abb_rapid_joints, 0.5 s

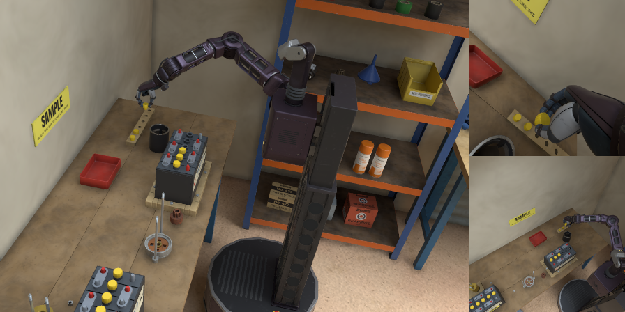R joints 114 33 -121 88 77 -52 62, 616 -132 971, 0 0 -100, 100 1 0, 17, tips 13 24 104, 20 53 105, 6 54 106, -8 36 47, -18 35 43. Torso joints 601. Base. Camera 133 1497 2011, 5 -80 -59, -98 -15 13
MoveAbsJ [114.0,33.3,-120.8,88.5,77.2,-52.1,62.3], vmax, fine, tool0;
g_MoveTo 17.1;
Set_thumb [13.2,23.7,104.2];
Set_index [20.2,53.1,104.7];
Set_middle [5.5,53.7,105.7];
Set_ring [-8.2,35.8,47.0];
Set_little [-18.3,35.2,42.8];
Set_torso [601.3];
Set_base [0.0,0.0,0.0];

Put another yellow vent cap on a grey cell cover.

MoveAbsJ [120.9,24.8,-117.0,102.1,77.2,-62.3,81.3], vmax, fine, tool0;
g_MoveTo 2.4;
Set_thumb [14.2,38.2,99.8];
Set_index [19.2,48.0,103.5];
Set_middle [5.1,44.4,101.9];
Set_ring [-8.2,35.6,47.2];
Set_little [-18.0,34.9,42.8];
